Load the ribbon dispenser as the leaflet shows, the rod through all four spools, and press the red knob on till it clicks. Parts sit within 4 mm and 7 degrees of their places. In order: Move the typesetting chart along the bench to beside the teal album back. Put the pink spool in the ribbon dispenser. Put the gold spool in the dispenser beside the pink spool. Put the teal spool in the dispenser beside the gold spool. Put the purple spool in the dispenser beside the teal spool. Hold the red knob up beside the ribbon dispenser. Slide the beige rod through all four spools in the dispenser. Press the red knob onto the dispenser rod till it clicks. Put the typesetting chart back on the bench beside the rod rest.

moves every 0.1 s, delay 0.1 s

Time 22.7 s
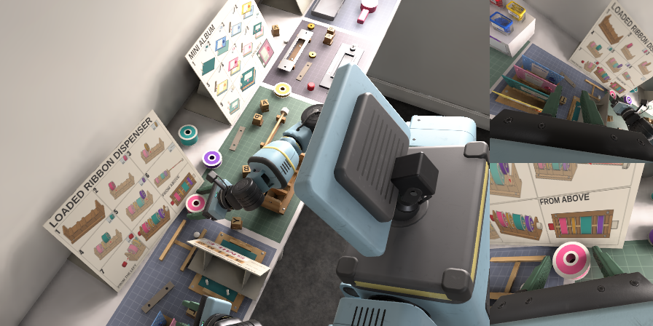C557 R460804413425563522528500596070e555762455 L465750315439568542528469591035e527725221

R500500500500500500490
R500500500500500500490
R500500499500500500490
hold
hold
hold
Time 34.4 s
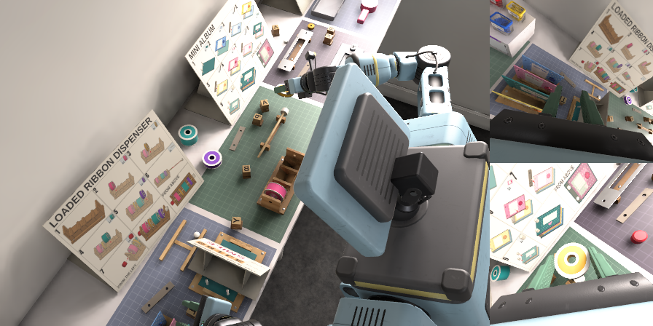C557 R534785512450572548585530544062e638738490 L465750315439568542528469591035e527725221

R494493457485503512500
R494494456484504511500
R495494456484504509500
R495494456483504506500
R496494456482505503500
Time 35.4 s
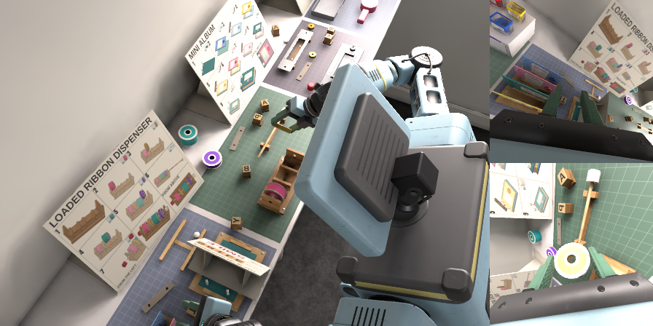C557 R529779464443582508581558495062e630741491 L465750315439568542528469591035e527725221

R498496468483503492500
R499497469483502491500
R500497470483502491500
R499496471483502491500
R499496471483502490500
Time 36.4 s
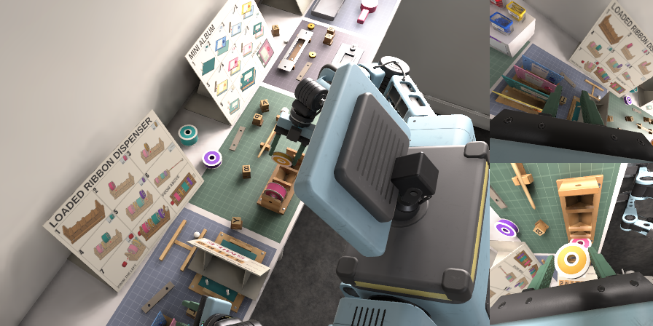C557 R527775433469586460592516463062e610749490 L465750315439568542528469591035e527725221

R499525482484504494500
R499537490486505497500
R500528496491504499500
R500511499
hold
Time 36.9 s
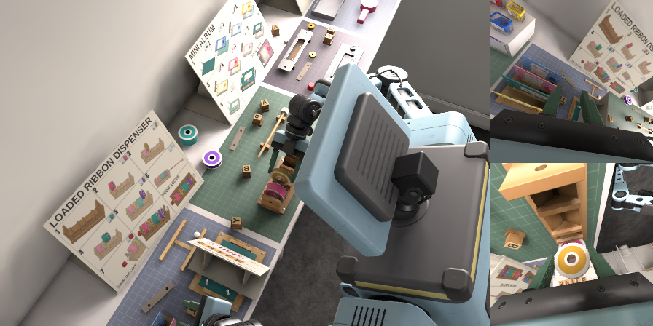C557 R527788426471577443589500455062e612757488 L465750315439568542528469591035e527725221

R500500500500500500500
hold
hold
R501507499499501500500
R501513499
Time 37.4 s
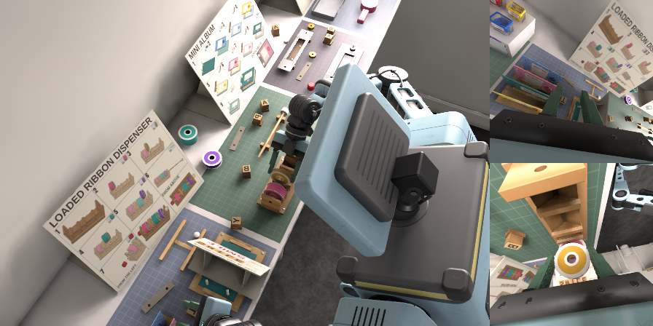C557 R527788426471577443589500455062e612757488 L465750315439568542528469591035e527725221

R501514500499501500500
R500512501
R500511500
R500509500
R500506500
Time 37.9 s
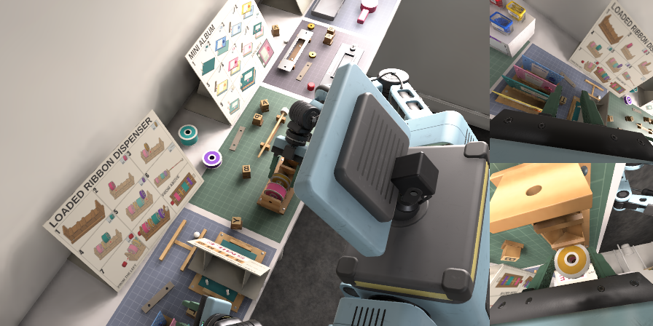C557 R527795426471576442589499454062e614759488 L465750315439568542528469591035e527725221

R500503500500500500524
hold
hold
hold
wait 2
R500477500502499501500
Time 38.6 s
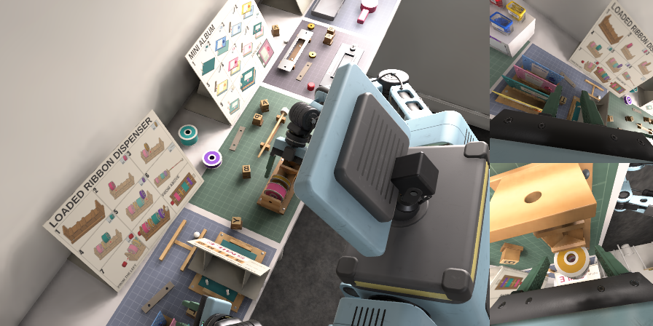C557 R527796426471576442589499454086e614759488 L465750315439568542528469591035e527725221

R500456501505498501500
R496455504511497503500
R491466506515496505500
R486477509516496508500e481487501
R483486511517496509500
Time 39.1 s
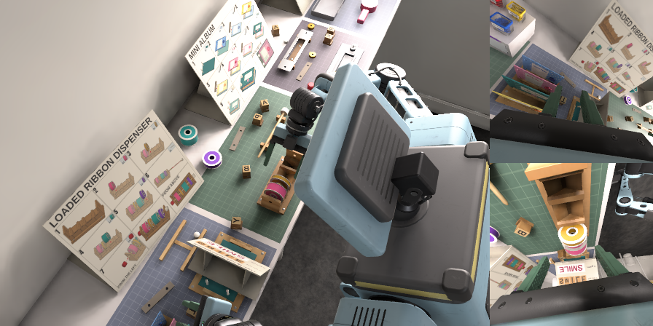C557 R525779427469582452590510458086e607754489 L465750315439568542528469591035e527725221

R482490511517497509500
R482491511517498509500
R482492512517498510500
R481492512516497510500
R481491511516497509500
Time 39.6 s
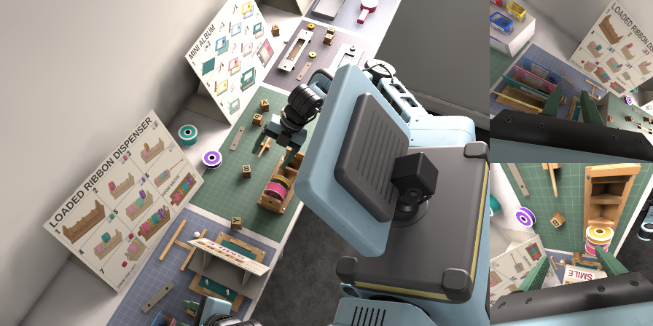C557 R516773433457587478589536471086e599750488 L465750315439568542528469591035e527725221

R482491511517498509500
R481491511517498509500
R481491512517497509500
R480492512517497508500
R479492512517496508500
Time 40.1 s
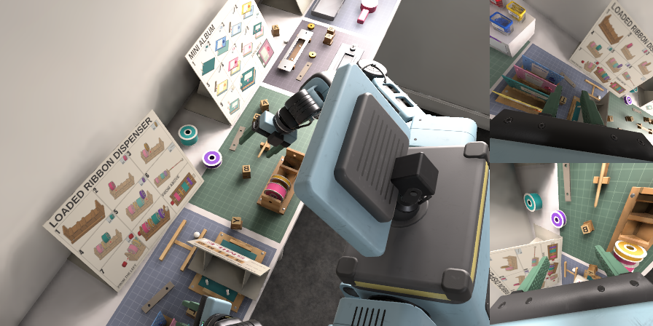C557 R506768440444583502582556490086e592748486 L465750315439568542528469591035e527725221

R479494512518496507500
R478495513518496506500e488494496
R477496513518496504500
R476498514518495503500
R474501514519495501500
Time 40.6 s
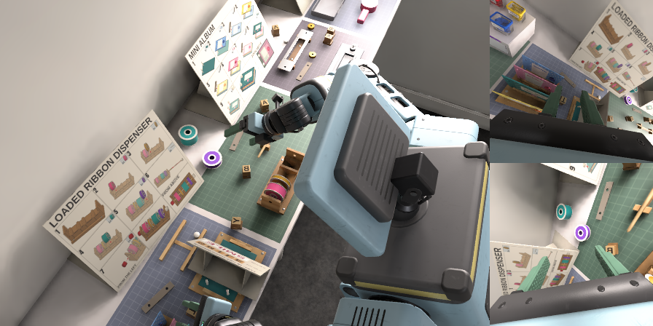C557 R494765447434572523575564517086e585746484 L465750315439568542528469591035e527725221

R474503515519495499500
R473506515518495496500
R473510515516495494500
R473512514516495492500e479494488
R474514515516495490500e480493488
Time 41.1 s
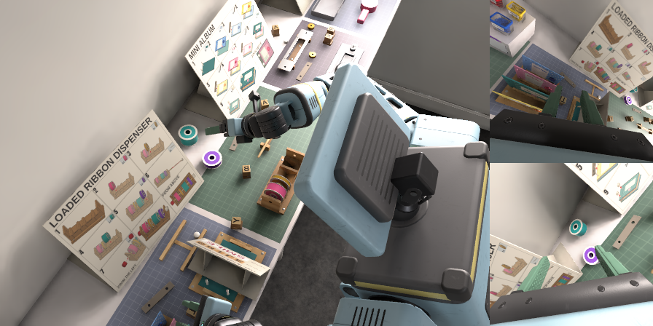C557 R478769456435565540575546547086e574744478 L465750315439568542528469591035e527725221

R475515515515496489500e478495485
R475517515515496489500e477498483
R474519515515496490500e479499483
R474523516515495491500
R475530518516494494500
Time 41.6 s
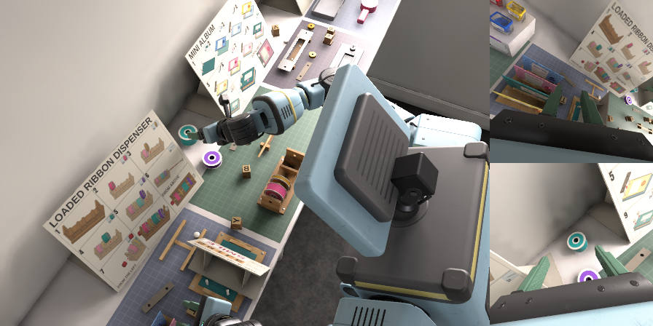C557 R466776464444564552577518561086e564743472 L465750315439568542528469591035e527725221

R478536518515494498500
R486526511509496500500
R495510504503498501500
hold
R501501500500500500500
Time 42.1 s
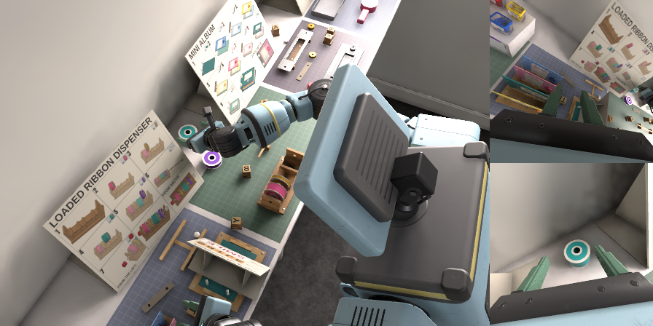C557 R456789471443556560573500569086e559747466 L465750315439568542528469591035e527725221

hold
hold
R496510507
R492520515
R491523517
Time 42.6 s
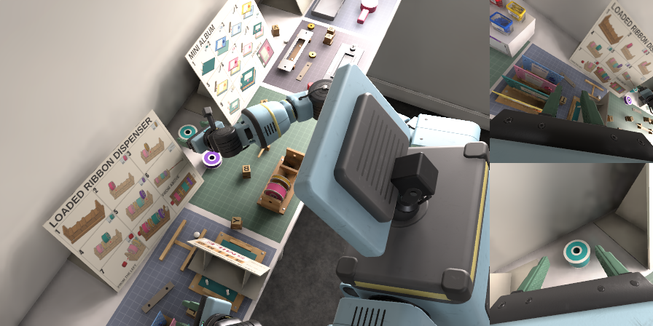C557 R456790472443556560573500569086e559748465 L465750315439568542528469591035e527725221

R491520515
R492516511
R494512508499500500460
R496506504499500500460
R498502501500500500460
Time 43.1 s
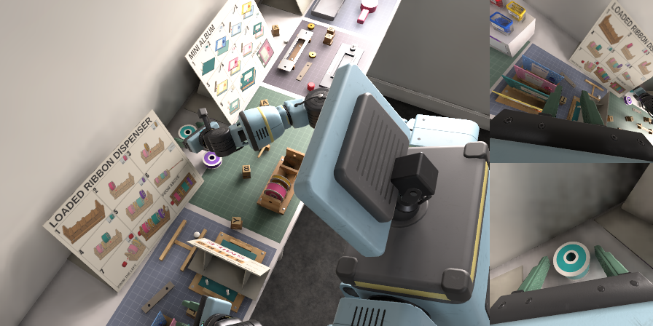C557 R452800480443556560573500569078e557753461 L465750315439568542528469591035e527725221

R500501500500500500460
R500501500500500500490
R500501500500500500490
R500501500500500500490
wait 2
R505479496496502499500
R510458492492504500500e505476514
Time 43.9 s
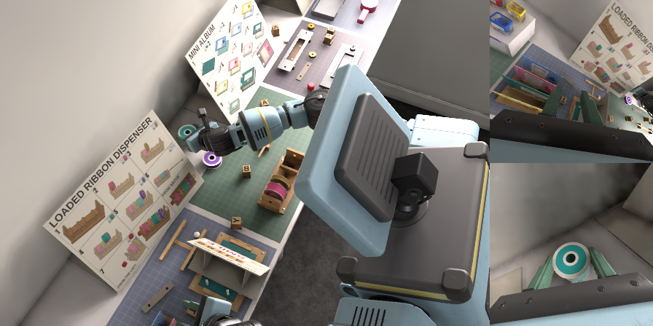C557 R451801480443556560573501569063e556753461 L465750315439568542528469591035e527725221

R518453489489505503500
R527466486486506505500
R532479485485507508500
R534488484485507509500
R535494484485507510500
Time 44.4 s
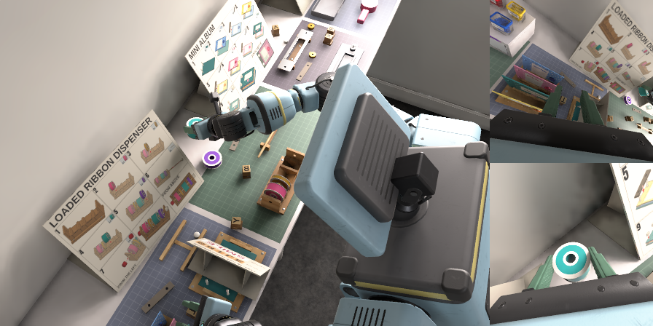C557 R462783473444564552578520559063e565745472 L465750315439568542528469591035e527725221

R535494484484507510500
R535495484484507508500e528503517
R535495485484507507500e526501515
R534495484483507505500e525501513
R534497484482507502500
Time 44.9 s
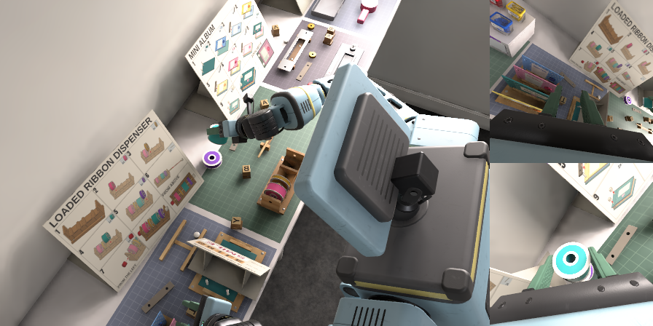C557 R481780464438567541579548539063e580748481 L465750315439568542528469591035e527725221

R533496485482507500500
R532497485482506498500
R529497486482506496500
R528498486482506494500
R528498486482505493500e515495506
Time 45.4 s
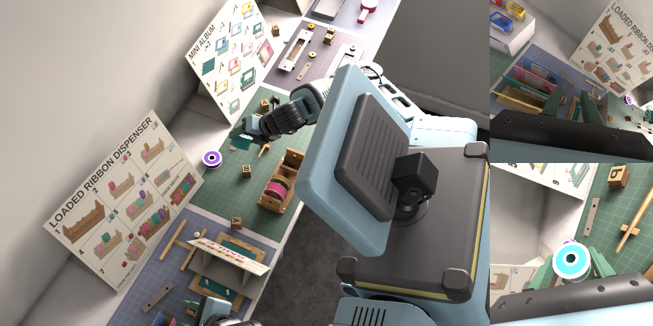C557 R498778456443578525582556512063e591749486 L465750315439568542528469591035e527725221

R527497487482505493500e515493506
R525497487482505493500
R524498488483504492500
R524498488483504491500
R523497488483504491500
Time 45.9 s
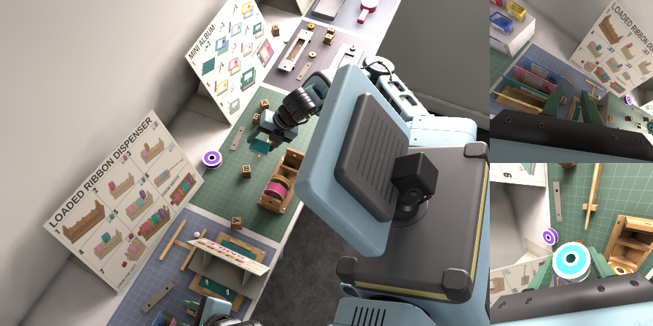C557 R512777448455589502588545487063e599747489 L465750315439568542528469591035e527725221

R523497488484503491500
R523498487484503491500
R523498488483504491500
R522499488483504491500
R521503489483504492500
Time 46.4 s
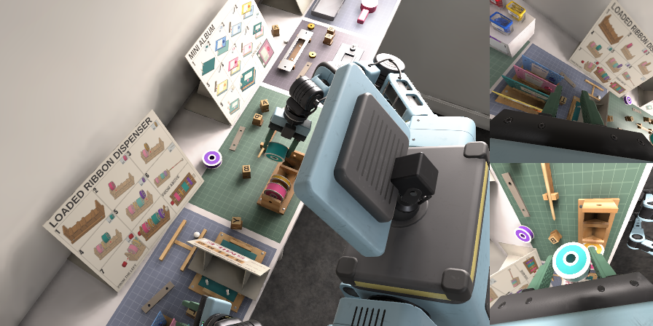C557 R525776441469592476592523469063e606746490 L465750315439568542528469591035e527725221

R518511489483505493500
R512526492484505494500
R506537495486506496500e518507499
R502528498492504498500
R501511499497502500500
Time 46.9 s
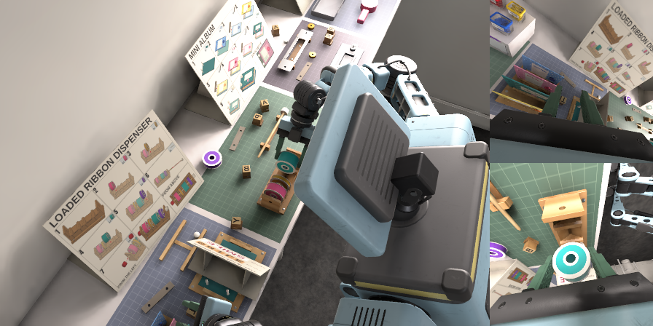C557 R532786436476584452590501457063e617749491 L465750315439568542528469591035e527725221

hold
R500500500500500500500
hold
hold
R499506500500501500500
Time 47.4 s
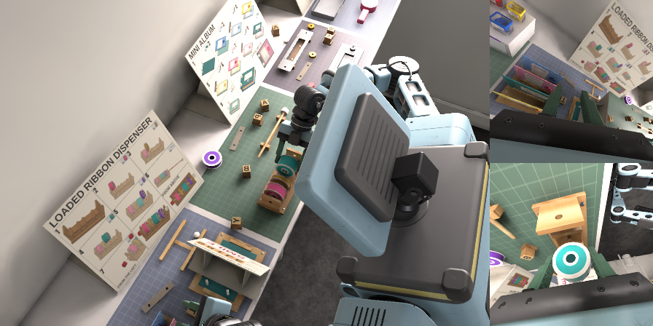C557 R533789436475583450589500455063e618749491 L465750315439568542528469591035e527725221

R499512499499502500500
R499514499
R499512500
R499511500
R500509500
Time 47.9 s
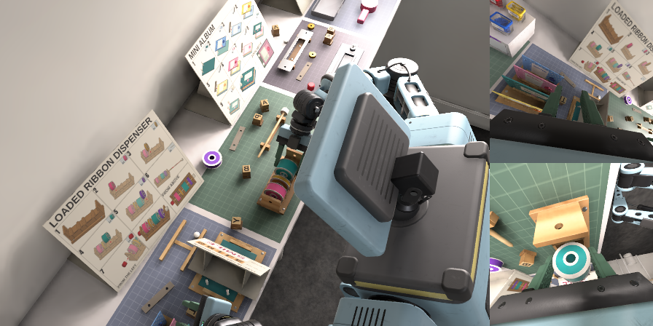C557 R532794436474583450589500454063e618751490 L465750315439568542528469591035e527725221

R500506500
R500503500500500500523
hold
hold
hold
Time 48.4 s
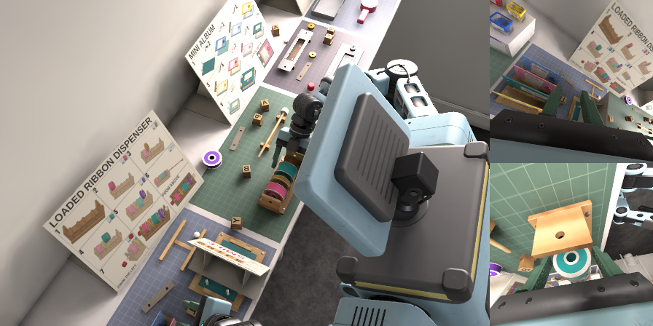C557 R532797436474583450589500454084e618752490 L465750315439568542528469591035e527725221

hold
hold
R501477500502498501500
R500456501504496502500
R497454502508494505500
R494466503511491507500
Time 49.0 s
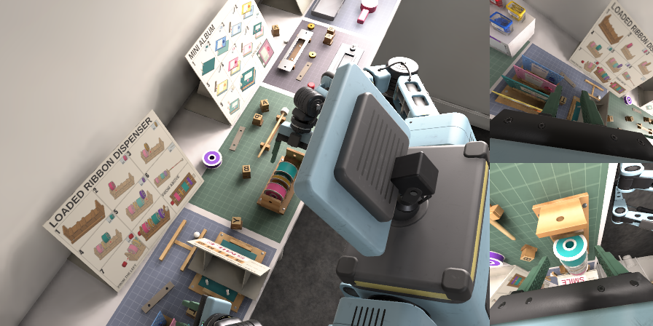C557 R532788436474583451590502456086e618749491 L465750315439568542528469591035e527725221

R490478504512490509500
R488486505513491511500
R487490505513491511500
R487491504513491511500
R487491505513492511500
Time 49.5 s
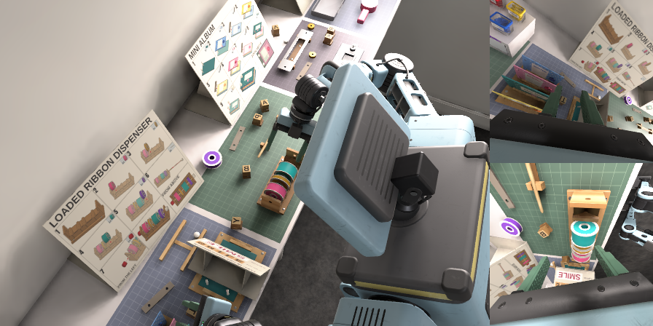C557 R527776439467588466593526475086e612746491 L465750315439568542528469591035e527725221

R487492505513492511500
R487492505513491511500
R486492505513491511500e496495501
R486492505513492511500e497496501
R486492505513492511500
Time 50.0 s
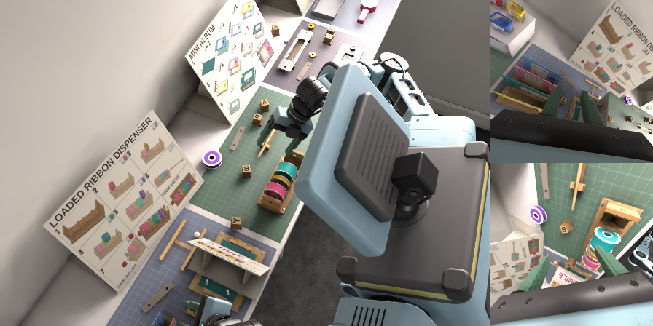C557 R519771442452586483587549502086e607745491 L465750315439568542528469591035e527725221

R486492504513491511500
R486494504513490510500
R486495504513490509500
R485496505514490509500
R485498505514490508500
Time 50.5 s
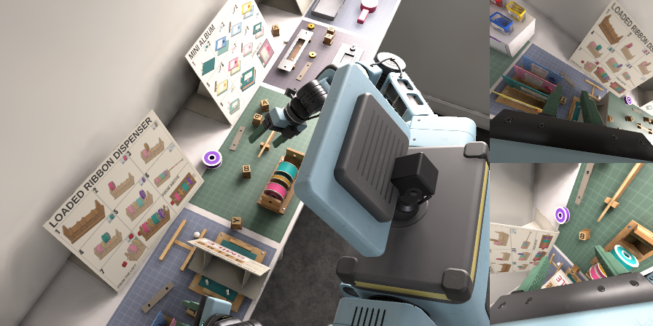C557 R512768444440580492575560528086e605745490 L465750315439568542528469591035e527725221

R485500504514490507500
R484501504514489506500
R484503504514489505500
R485505505515489504500
R485507505515489504500
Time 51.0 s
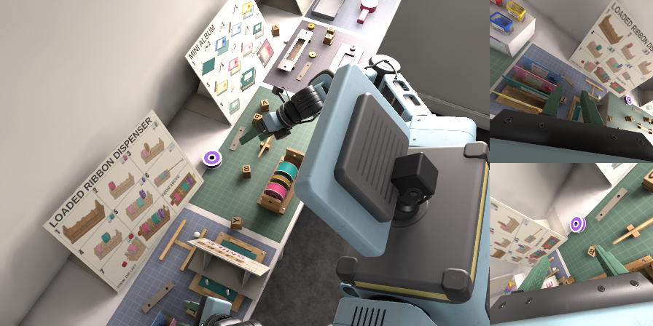C557 R503768447431573500558555561086e601747489 L465750315439568542528469591035e527725221

R484510504515488503500
R484512505515489501500
R484513505515489500500e489500497
R484514504515489500500e489500497
R483515504515489500500
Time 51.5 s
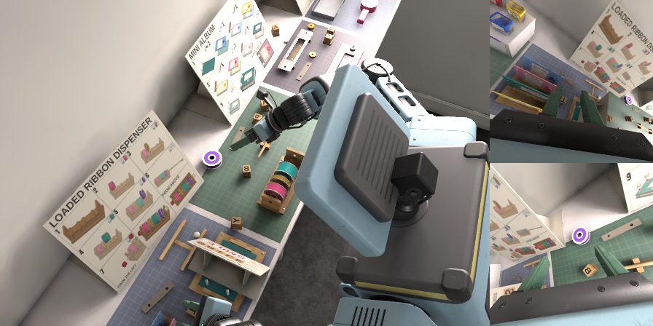C557 R495773449429571504542537583086e597748488 L465750315439568542528469591035e527725221

R483516504515489500500
R483517505515489501500
R482521504515488501500
R479529503514488503500
R477534502512489505500
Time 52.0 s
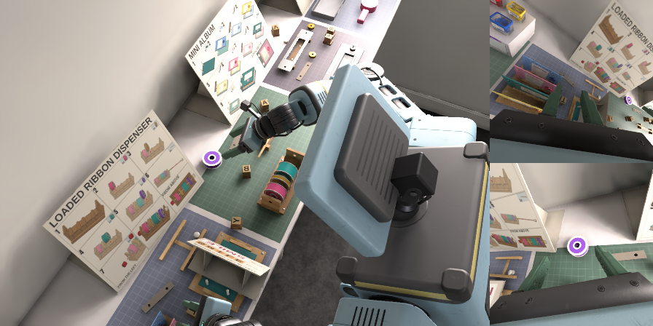C557 R486783452428569509522511597086e591751486 L465750315439568542528469591035e527725221

R485523501507493504500
R495509500
hold
hold
hold
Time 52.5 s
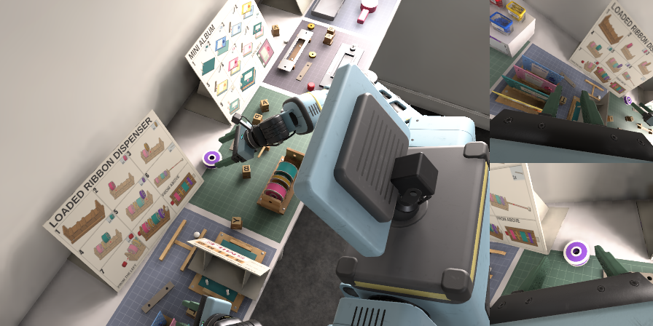C557 R479793452424564508511501599086e589756484 L465750315439568542528469591035e527725221

R493511503501500500500e496501498
R487521506
R485524506
R487522505
R489517503
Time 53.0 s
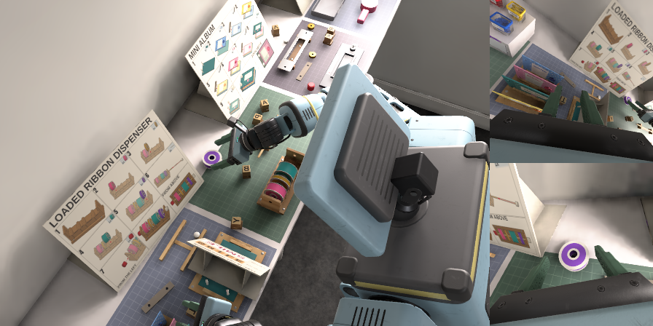C557 R475800454424564509511500599086e586758482 L465750315439568542528469591035e527725221

R492513502500500500460
R495507500500500500460
R498502500500500500460
R499500500500500500460
R500500500500500500490
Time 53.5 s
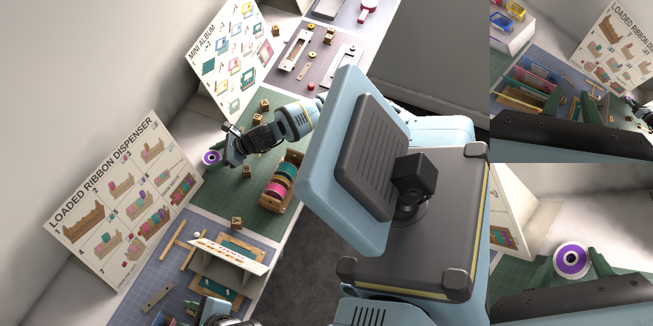C557 R471805455424564508511500599063e583761479 L465750315439568542528469591035e527725221

R500500500500500500490
R500500500500500500490
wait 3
R506478500496504498500
R512457499492507496500e503478509
R517456499488509496500e507477511
R520469498486510497500
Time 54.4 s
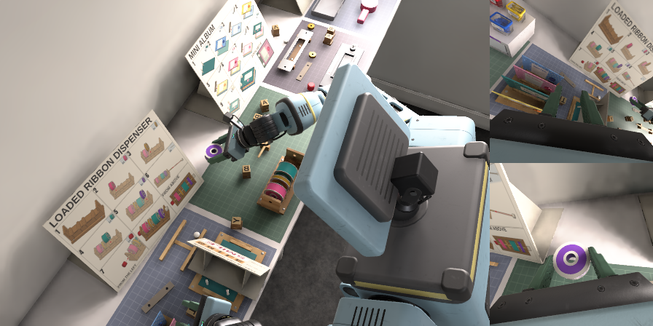C557 R474794455426567508518507598062e584756481 L465750315439567542528469591035e527725221

R521481498484510498500
R520487498483510500500
R520493497484510500500
R521495497484510500500
R521495497484509500500
